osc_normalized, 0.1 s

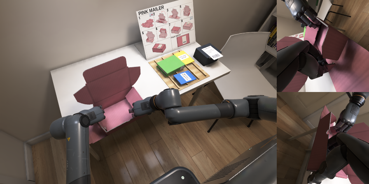R 483 43 828, 39 -14 -91, 30 95 -2, 63, tips 24 -10 122, 26 70 125, 6 70 125, -13 41 61. L 564 243 828, 55 -2 -84, 3 100 0, 0, tips 16 -38 123, 24 -51 123, 6 -53 125, -13 -56 121. Base. Camera 167 225 1501, 52 -28 -81, -48 -88 0

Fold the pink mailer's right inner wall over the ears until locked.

[0.000, 0.000, 0.000, 0.000, 0.000, 0.000, -0.18, 0.002, 0.006, 0.002, 0.000, 0.000, 0.000, 0.000, 0.000, 0.000, 0.000, 0.000, 0.000, 0.000, 0.000, 0.000, 0.000, 0.000, 0.000, 0.99, 0.000, 0.000, 0.000, 0.000, 0.000, 0.000, 0.000, 0.000, 0.000, 0.000, 0.000, 0.000, 0.000, 0.000, 0.000]
